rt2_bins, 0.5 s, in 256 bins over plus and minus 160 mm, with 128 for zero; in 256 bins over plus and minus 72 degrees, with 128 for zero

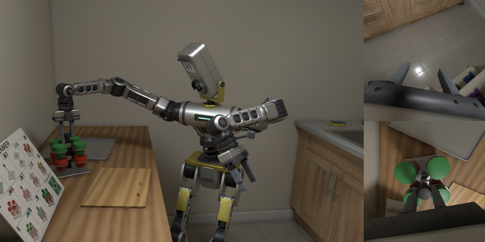R 438 -559 174, 0 -1 -100, -87 49 -1, 32. L 571 299 179, 11 58 -81, 98 -19 0, 72. Base. Camera 1516 440 607, -90 -36 -24, -38 92 4

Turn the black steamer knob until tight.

0 128 128 128 127 128 45 203 128 128 128 128 128 128 89 128 128 128
